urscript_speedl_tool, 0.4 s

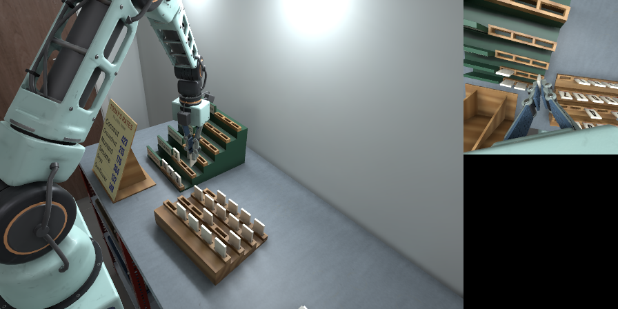R -102 528 733, 0 100 0, 92 0 -38, 5. Base. Camera 1511, 3 58 81, 100 -5 0

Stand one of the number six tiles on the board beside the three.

speedl(in_tool([0.038, -0.071, -0.033, 0.02, 0.01, -1.79]), a=5)
rq_move(255)
set_base([0.000, 0.000, 0.000])
